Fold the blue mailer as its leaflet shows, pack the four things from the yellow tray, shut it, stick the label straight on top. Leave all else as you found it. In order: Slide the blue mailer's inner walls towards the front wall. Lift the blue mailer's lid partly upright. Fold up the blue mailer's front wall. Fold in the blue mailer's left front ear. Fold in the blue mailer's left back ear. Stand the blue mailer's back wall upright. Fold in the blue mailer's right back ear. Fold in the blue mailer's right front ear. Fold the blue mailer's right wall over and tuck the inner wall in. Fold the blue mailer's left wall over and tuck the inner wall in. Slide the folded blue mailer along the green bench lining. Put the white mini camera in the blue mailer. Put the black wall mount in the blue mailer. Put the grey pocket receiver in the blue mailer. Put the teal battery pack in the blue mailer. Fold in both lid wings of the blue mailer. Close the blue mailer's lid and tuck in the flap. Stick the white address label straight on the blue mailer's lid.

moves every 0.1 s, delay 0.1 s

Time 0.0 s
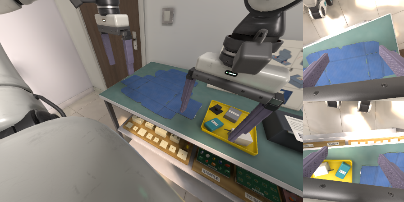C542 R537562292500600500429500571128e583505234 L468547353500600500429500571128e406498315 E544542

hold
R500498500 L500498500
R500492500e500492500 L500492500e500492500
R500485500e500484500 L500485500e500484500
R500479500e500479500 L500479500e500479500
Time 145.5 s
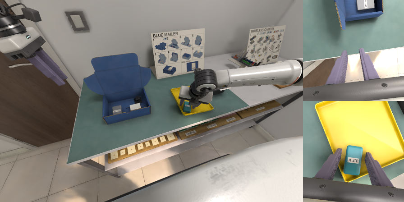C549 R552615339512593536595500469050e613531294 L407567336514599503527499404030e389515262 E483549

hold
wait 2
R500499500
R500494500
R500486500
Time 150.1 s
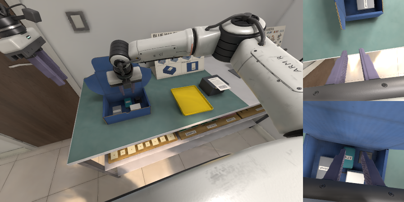C549 R470594350484592537594502535040e555522317 L407567336514599503527499404030e389515262 E483549

R517492502505482504500
R519494503504482504500
R521495503504482505500
R522496503504482505500
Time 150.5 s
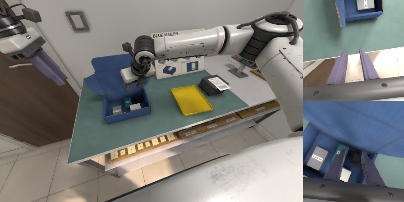C549 R478591350468587537580504560040e574523315 L407567336514599503527499404030e389515261 E483549

R523496503504482505500e545505488
R523497503504482504500
R523496503505482504500
R523497503504482505500
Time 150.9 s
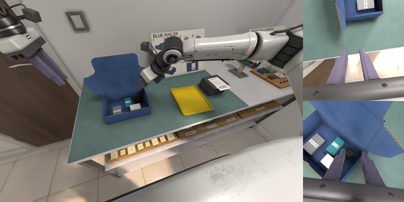C549 R487590351454583533563504577040e588525311 L407567336514599503527499404030e389515262 E483549

R522497504504482505500
R519496505505482504500
R516496507505482504500
R515497508504483506500 L503500502500500500504
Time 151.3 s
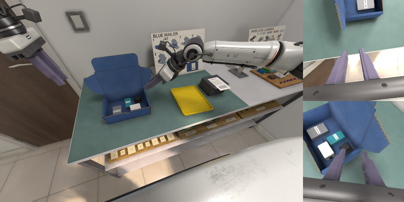C549 R497588353439576523537501593040e604532302 L407567336514599503527499404030e389515262 E483549

R513498510503485510500 L517497511
R511497512502488514500 L533493520
R509497514502490516500 L541492525
R506497516502490516500 L539492524
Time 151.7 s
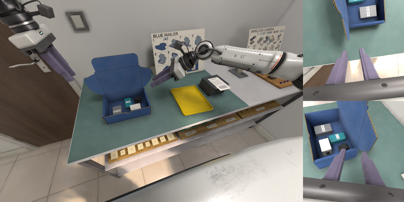C549 R502586359422562512518503598040e609540298 L419565344514599502527498404034e399514269 E483549

R503496517502490516500 L523495514
R501496518503490516500 L507499505
R501496518503490516500
R501496516502491516500
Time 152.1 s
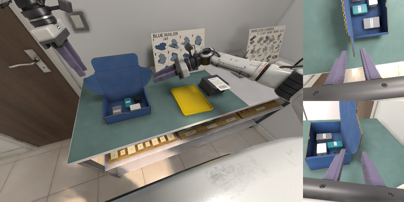C549 R504585367409541501502502600040e604550301 L426564347514599502527499404034e405513273 E483549

R501498510501494510500
R500499503501498504500
hold
hold
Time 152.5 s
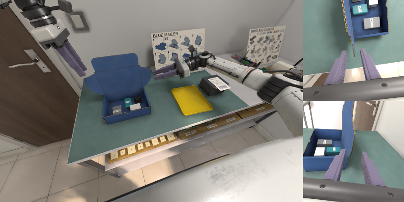C549 R504584369405532497496500600040e599554303 L426564347514599503527499404034e405513273 E483549

R492504498500496500500 L501510501
R484507496500492501500 L503521501500500500486
R480508495499490502500 L503525501
R481507494499490502484 L503524501500501500500
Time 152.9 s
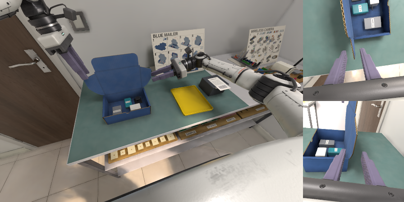C549 R499586367405530487487500599040e591556307 L427571347514599503527499404034e403516273 E483549

R481506494500490502500 L503524501
R482506494500490502500 L503523501
R489504496500494502500 L501514501
hold
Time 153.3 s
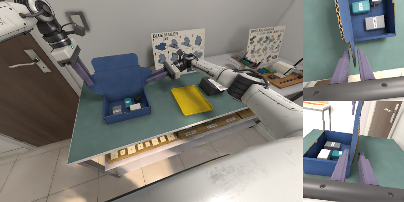C549 R492589365407527474473500596024e578558312 L428580348514599502526499404020e402521273 E483549

R501500500
R500500500500500499476 L501499500500500500480
hold
R500500500500500500500
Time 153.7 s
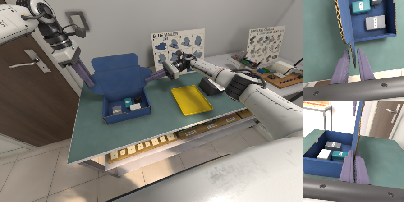C549 R492589365407527474473500596002e578558312 L428580348514599502526499404020e402521273 E483549

hold
hold
hold
R500500500500501500500 L500500499500499500500
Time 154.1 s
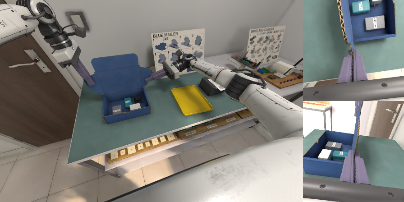C549 R492589365407527474474500596002e578558312 L428580348514599503526499404002e402521273 E483549

R500500499500507500500 L501500498500493500500
R500500498500514500500e544502483 L502500496499487500500
R501500496501517500500 L503500495499483500500
R501500495501518500500 L503500495499481500500
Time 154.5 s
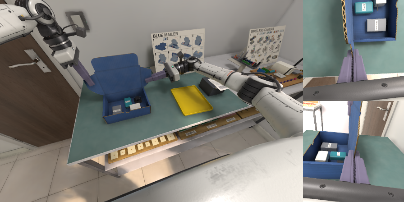C549 R492589365404527488488501599002e588558308 L428580347513599505539499408002e400520272 E483549

R499500496500518500500 L502500496499481500500
R498500498500518500500 L502500498499481500500e498493496
R497500501500519500500 L502500501499480500500
R497500502500519500500 L502500503499480500500
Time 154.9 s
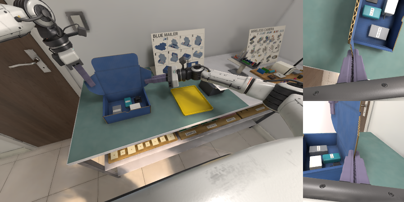C549 R491589364406527520521501598002e606557297 L429580346511599508567499426002e397517269 E483549

R496501503501519500500 L502500504500481500500
R495501504501519500500 L502500504500481500500
R494500504500518500500 L503499504499480500500
R494500505500518500500e490469515 L503500504499481500500
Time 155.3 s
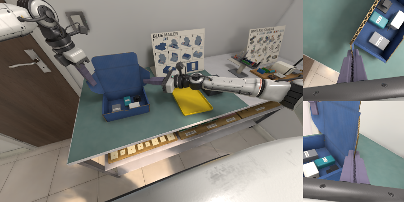C549 R490589365416527546548501588002e609548297 L430580347507599511586499449002e399516270 E483549

R494500505501518500500e484478516 L503500505500481500500
R494500505501518500500 L503500505500481500500
R494499505501518500500 L504500505499481500500
R494500506501519500500 L504500506499481500500
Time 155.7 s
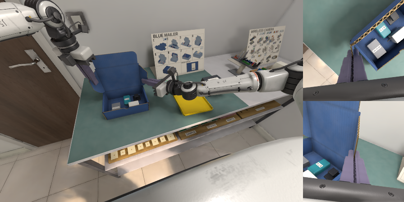C549 R488589366433527569572500570002e601541304 L431580350503599513597500476002e401515271 E483549

R493500506501519500500 L503500505499481500500
R494500505501518500510 L504500504499481500500
R494500503501518500507 L504500503499481500500
R495500502501518500500 L505500502499481500500
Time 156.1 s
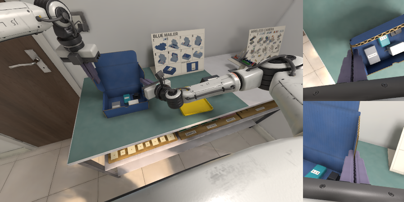C549 R486589368456528585589500546002e587544312 L433580352499599513600500505002e405514273 E483549

R495500500501519500500e457509513 L505500501499481500500
R494500499501518501500 L505500501500481500500
R496501497501513501500 L505502498506487501500
R499503494 L504504492512495504500
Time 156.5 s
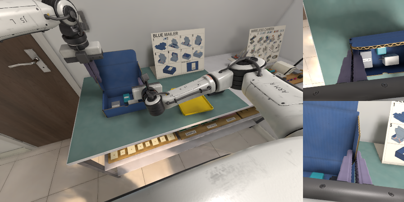C549 R485589367479527594598501522008e570548316 L435580351495599515595500530002e407512273 E483549

R500503493502501500500 L504506488516499505500
R500503493 L504507488517500505500e477485478
R500505494 L504508489516500505500
R501504495502500500500 L504510489516500505500
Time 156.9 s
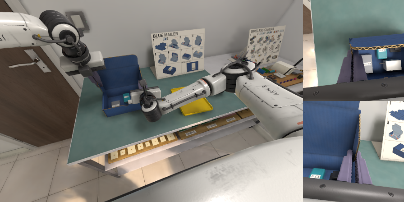C549 R485591364479525595598500521008e569550316 L436583347488591540595499531002e396507264 E483549

R502506495502500500500 L504511489517500505500
R501506495 L504511489516500504500
R501507495501500500500 L504512491515500504500
R501507496 L503513492515501504500
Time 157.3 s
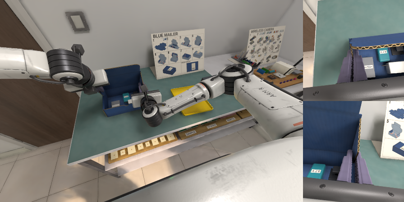C549 R486594362479523595598500521008e569552316 L437587343482578559595498531002e393506261 E483549

R501505497 L503509494512501503500e499507503
hold
hold
R499500501500500500492
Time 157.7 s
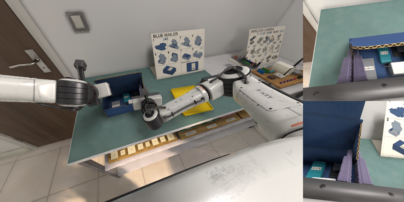C549 R486595361479522595598500521008e568554315 L438590341480569569595498530002e393508262 E483549

hold
R500500500
hold
hold
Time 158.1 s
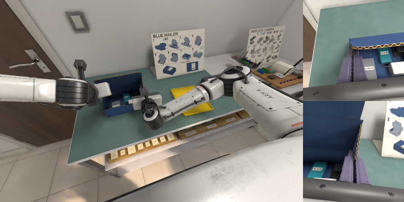C549 R486595361478522595597501522003e569554315 L438590341480569569595497530002e393508262 E483549

hold
L501499500500500500514
hold
hold
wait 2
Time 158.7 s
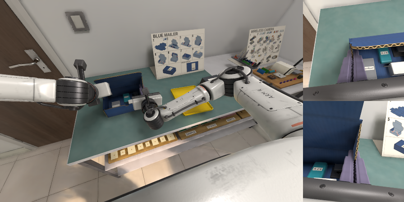C549 R486595361478523595597501523002e569554315 L439590341480569569595497530016e393508262 E483549

hold
L500497498500502500500
L503489490497508503500
L504482482495513506500
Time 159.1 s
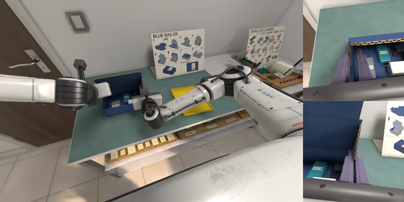C549 R486595361478523595597501522002e569554315 L439589340482570569596498527016e392506260 E483549

L503479481494515507500
L499480483494515507500e492480475
L493481488494515507500
L486482493494515507500
